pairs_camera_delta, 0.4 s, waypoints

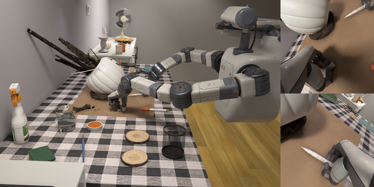R 11 14 1482, -21 93 30, -29 -36 89, 1, tips 18 33 107, 19 55 108, 7 44 67, -10 40 60, -21 40 54. L -103 88 1254, -5 93 37, 57 32 -75, 4, tips 18 -32 107, 18 -57 109, 6 -44 68, -10 -40 60, -21 -40 54. Camera 507, 3 -94 -33

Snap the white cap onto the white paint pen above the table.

R: position x=+1 y=-16 z=-6 grip=-1 thumb thumb_x=+0 thumb_y=+6 thumb_z=-4 index index_x=+2 index_y=-11 index_z=-6 middle middle_x=+0 middle_y=+1 middle_z=-4 ring ring_x=+0 ring_y=+1 ring_z=-3 little little_x=+0 little_y=+1 little_z=-2 | L: position x=+1 y=-12 z=-3 rotation rx=+0.0 ry=-0.1 rz=+0.3 grip=-4 thumb thumb_x=+0 thumb_y=-6 thumb_z=-4 index index_x=+2 index_y=+11 index_z=-7 middle middle_x=+0 middle_y=-1 middle_z=-5 ring ring_x=+0 ring_y=-1 ring_z=-3 little little_x=+0 little_y=-1 little_z=-3
